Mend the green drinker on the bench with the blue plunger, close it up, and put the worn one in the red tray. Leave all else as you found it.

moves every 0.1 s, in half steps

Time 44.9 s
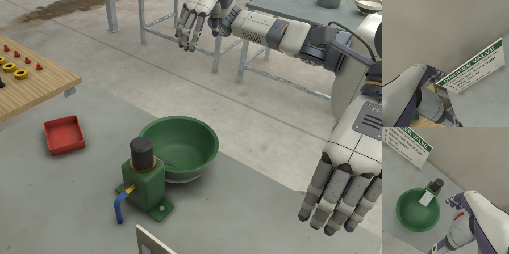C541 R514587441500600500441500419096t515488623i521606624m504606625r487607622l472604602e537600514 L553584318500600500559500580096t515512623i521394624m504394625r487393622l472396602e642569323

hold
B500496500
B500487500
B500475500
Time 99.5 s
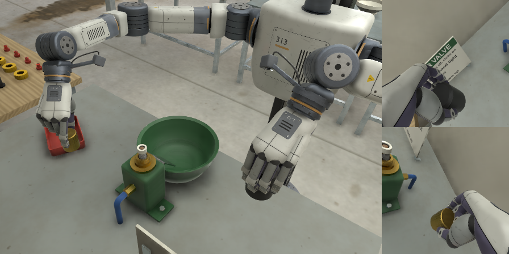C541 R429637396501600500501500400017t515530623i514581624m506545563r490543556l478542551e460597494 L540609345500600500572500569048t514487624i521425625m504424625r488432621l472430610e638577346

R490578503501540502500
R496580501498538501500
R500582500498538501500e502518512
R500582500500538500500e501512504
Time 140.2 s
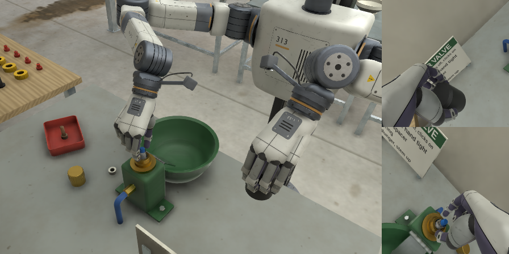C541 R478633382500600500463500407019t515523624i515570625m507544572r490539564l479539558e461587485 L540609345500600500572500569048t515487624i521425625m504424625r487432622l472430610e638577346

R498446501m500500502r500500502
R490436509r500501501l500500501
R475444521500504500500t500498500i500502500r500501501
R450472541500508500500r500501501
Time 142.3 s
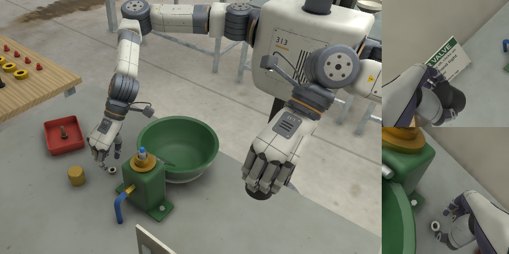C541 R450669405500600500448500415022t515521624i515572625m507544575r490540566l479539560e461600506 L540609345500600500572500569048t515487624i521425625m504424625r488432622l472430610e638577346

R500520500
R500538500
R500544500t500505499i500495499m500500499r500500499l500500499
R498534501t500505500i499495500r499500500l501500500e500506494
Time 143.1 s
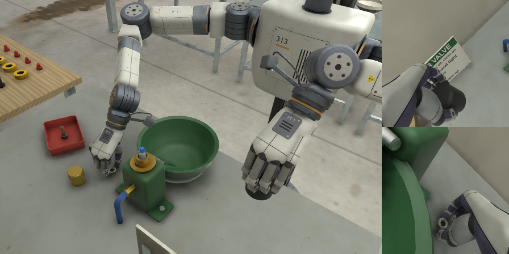C541 R450678405500600500448500415012t515528624i515565625m507544574r490540566l479539560e461603504 L540609345500600500572500569048t515487624i521425625m504424625r488432622l472430610e639577346

Rt501507499i501492499m500500499r500500498l500500499
Rt501511497i502487497m500500497r500500497l500500497
Rt501513496i502486495l501500497
Rt501514496i502486496m500500497r500500497l501500497
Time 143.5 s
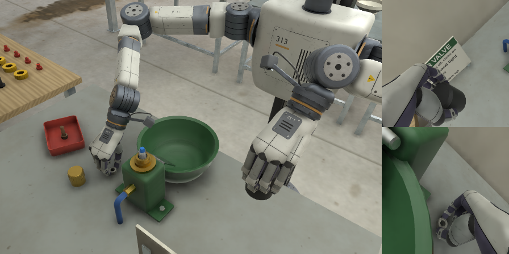C541 R450678405500600500448500415009t515529624i516562625m507544571r490540563l479539557e461603504 L540609345500600500572500569048t515487624i521425625m504424625r488432622l472430610e639577346

R500496500m500500497r500500497l501501498
R500476500m500500497l500500498
R500450500m500500497r500500497l500500498
R500426500500496500500
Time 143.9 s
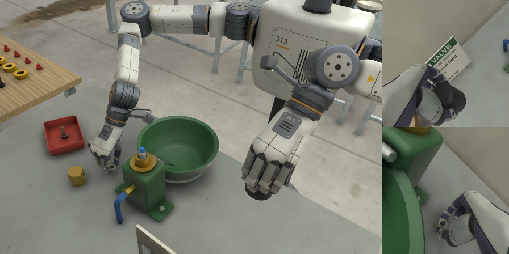C541 R450673405500600500448500415009t515529624i516562625m507544568r490540560l479539554e461601506 L540609345500600500572500569048t515487624i521425625m504424625r488432622l472430610e639577346

R500412500500494500500m500500497r500501497l500501498
R500400500500494500500
R502396499500494500500
R500398500500494500500m500501498r500501499l500501499e502466508
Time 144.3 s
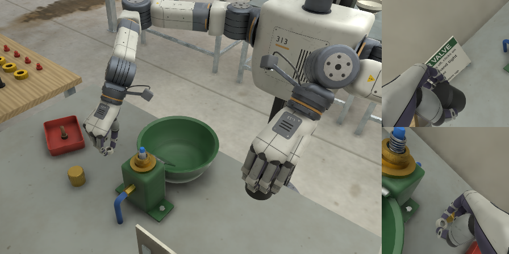C541 R450653405500600500451500413009t515529624i516562625m507544565r490541557l479540552e461595509 L540609345500600500572500569048t515487624i521425625m504424625r488432622l472430610e639577346

R503396497500494500500e501466504
R515398487500492500500e500466487
R530406476502492499500m500500499r499501499l500501499
R548424459502492499500
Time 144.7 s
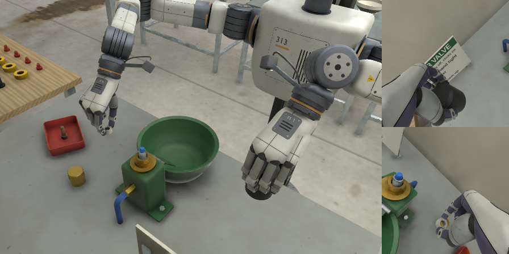C541 R453632402500600500456500410009t515529624i516562625m507545563r490542557l478541552e461589507 L540609345500600500572500569048t515487624i521425625m504424625r488432622l472430610e638577346

R562444446500492500500
R573468439500494500500
R576482435500494500500
R573490439500494500500e502480430
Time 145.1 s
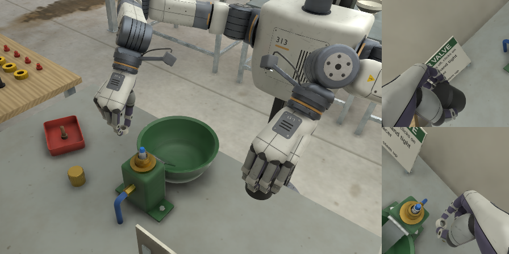C541 R466624392500600500460500408009t515529624i516562625m507545563r490542556l478542551e461584494 L540609345500600500572500569048t515487624i521425625m504424625r488432622l472430610e638577346

R562496446500494500500e504480442
R545508462e503496457
R525520479499498498500e501508477
R510518492e501506489
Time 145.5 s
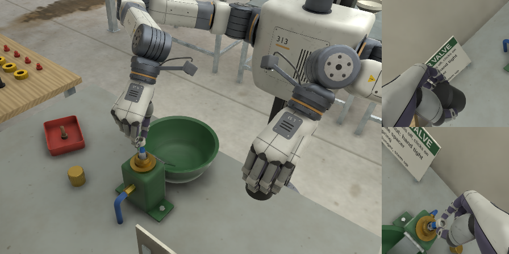C541 R478625382500600500463500407009t515529624i516562625m507545563r490542556l478542551e462583485 L540609345500600500572500569048t515487624i521425625m504424625r488432622l472430610e639577346

hold
hold
hold
R500502500
R498506501
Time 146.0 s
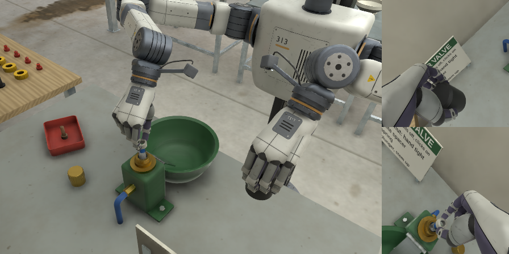C541 R478626382500600500463500407009t515529624i516562625m507545563r490542556l478542551e462583484 L540609345500600500572500569048t515487624i521425625m504424625r488432622l472430610e638577346

R498508501
R500508500
R500508500
R500510500
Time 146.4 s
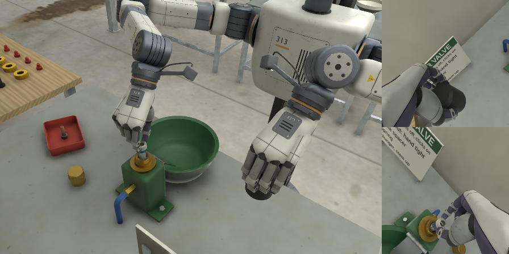C541 R478628382500600500464500407009t515529624i516562625m507545563r490542556l478542551e462584484 L540609345500600500572500569048t515487624i521425625m504424625r488432622l472430610e638577346

R500510500
R500510500
R500510500
R500510500
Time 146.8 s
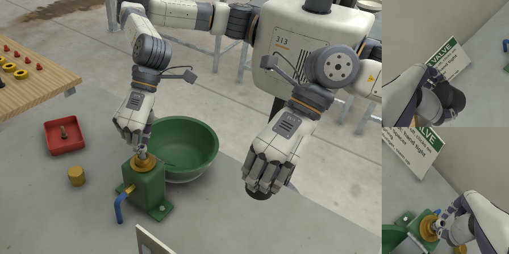C541 R478630382500600500463500407009t515529624i516562625m507545563r490542556l478542551e462585484 L540609345500600500572500569048t515487624i521425625m504424625r488432622l472430610e638577346

R500508500
hold
hold
Rt500507499i501493498
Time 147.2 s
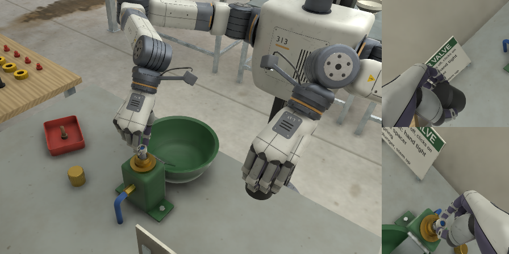C541 R478631382500600500463500407009t515529624i516561625m507545563r490542556l478542551e461585484 L540609345500600500572500569048t515487624i521425625m504424625r488432622l472430610e638577346

R500502500t501500500i500499500
Rt500498500i500502500
Rt500496500i500504500
Rt500492500i500510500m500500502r500499502l500499501
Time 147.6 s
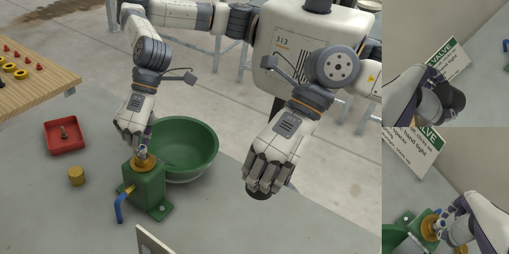C541 R478631382500600500463500407014t515526624i516564625m507545563r490542556l478542551e461585484 L540609345500600500572500569048t515487624i521425625m504424625r488432622l472430610e638577346

Rt500492500i500510500m500499506r501497503l501498505
R500498500t500497500i499507500r500499506l500499503
Ri500502500m499500506l501498506
Rm499500506r500500504
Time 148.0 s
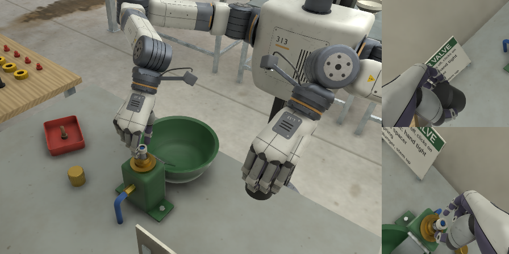C541 R478631382500600500463500407023t515521624i515573626m507544569r490540561l478540555e461585484 L540609345500600500572500569048t515487624i521425625m504424625r488432622l472430610e638577346

Ri500499500r500500502
R498484501r500500502l500500502
R498458501r500500502
R485446505500502500500m500500501r500500502
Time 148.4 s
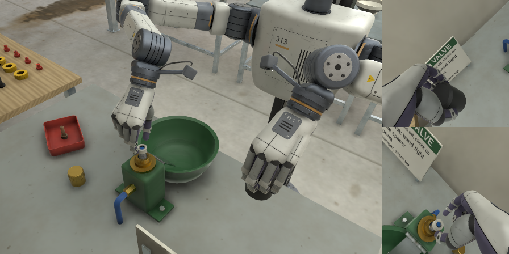C541 R477625382500600500463500407022t515521624i515572626m506544573r490540565l478539559e462584485 L540609345500600500572500569048t515487624i521425625m504424625r488432622l472430610e638577346

R459456511501504502500r500500502
R428478519500506500500t500491500i500509500e499494528
R407498526500508500500e497502537
R398512529500510500500t500492500e497512535
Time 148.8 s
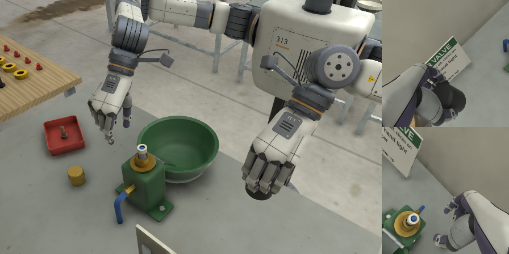C541 R462622386500600500459500409033t515514624i515580626m506544574r490540566l478539559e461582490 L540609345500600500572500569048t515487624i521425625m504424625r488432622l472430610e639577346

R395516528500510500500e497516528
R395522528500512500500e497516524
R399530526498512501500e498516520
R407544526501512502500
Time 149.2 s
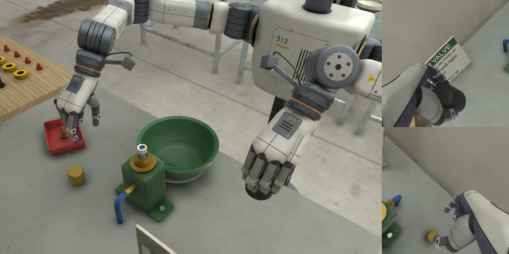C541 R440627391500600500451500413035t515512624i515581626m506544574r490540566l478539559e461586495 L540609345500600500572500569048t515487624i521425625m504424625r488432622l472430610e639577346

R417560523501510502500
R432578518
R451594512
R471598507498502501500
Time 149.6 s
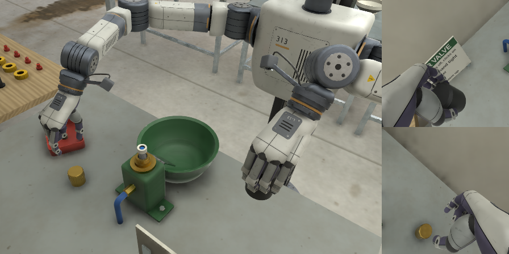C541 R427644394500600500449500414035t515512624i515581626m506544574r490540566l478539559e460592496 L540609345500600500572500569048t515487624i521425625m504424625r488432622l472430610e639577346

R487594504e499530496
R496582501e500522494
R500560500
R502536499
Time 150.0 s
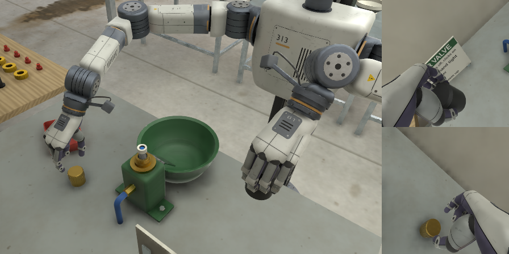C541 R426658395500600500448500415035t515512624i515581626m506544574r490540566l478539559e460597495 L540609345500600500572500569048t515487624i521425625m504424625r488432622l472430610e639576346

R500516500
hold
hold
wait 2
R501518502
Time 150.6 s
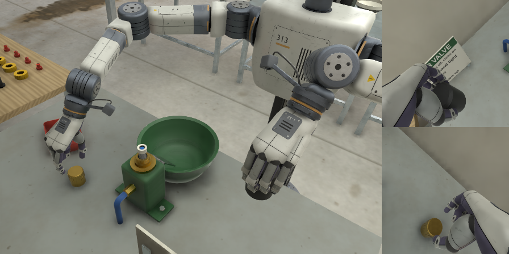C541 R426660395500600500448499415035t515512624i515581626m506544574r490540566l478539559e460598495 L540609345500600500572500569048t515487624i521425625m504424625r488432622l472430610e639576346

R501536502
R501546502
R498544501t500501500
R500538500t500508499i500493499m500500499r500500499
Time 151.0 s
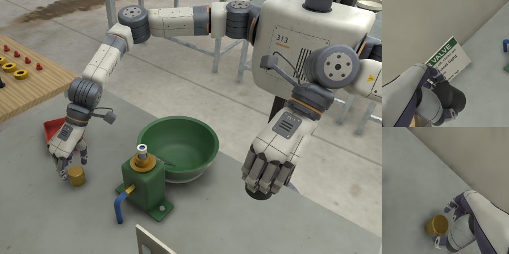C541 R426669395500600500448500415035t515512624i515581626m506544574r490540566l478539559e461602494 L540609345500600500572500569048t515487624i521425625m504424625r488432622l472430610e639576346

R500528500t500506500i500495500m501500500r500500499
R500518500t500508500i500492500m500500501r500501500
R501510502t500507499i500493499m500500499r500500499l501500499
R500504500t501516497i501484497m500500497r500500497l501500497
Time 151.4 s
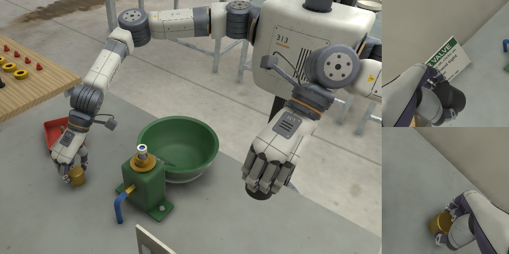C541 R426673395500600500448500415024t515519624i515574625m506544574r490541566l478539559e461603493 L540609345500600500572500569048t515487624i521425625m504424625r488432622l472430610e639576346

Rt502524494i503477494r500500497
Rm500500497r500500497
Rt502525493i503476493m500500497r500500497l501500498
R500496500m500500497l501501498
